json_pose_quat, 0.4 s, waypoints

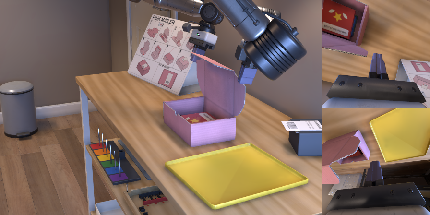R 313 -155 236, -20 15 -97, -12 -98 -13, 0. L 352 262 194, -40 -8 -91, -16 99 -1, 0. Base. Camera -397 -1339 645, 34 88 -34, 93 -36 -1
{"right": {"position": [0.313, -0.155, 0.236], "rotation": [0.069, -0.991, 0.054, 0.104], "gripper": 0.000}, "left": {"position": [0.352, 0.262, 0.194], "rotation": [0.206, 0.077, -0.975, 0.023], "gripper": 0.000}, "base": [0.000, 0.000, 0.000]}

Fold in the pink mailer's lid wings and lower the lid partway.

{"right": {"position": [0.352, -0.126, 0.194], "rotation": [0.020, -0.977, 0.072, 0.200]}, "left": {"position": [0.353, 0.262, 0.194], "rotation": [0.208, 0.077, -0.975, 0.023]}}
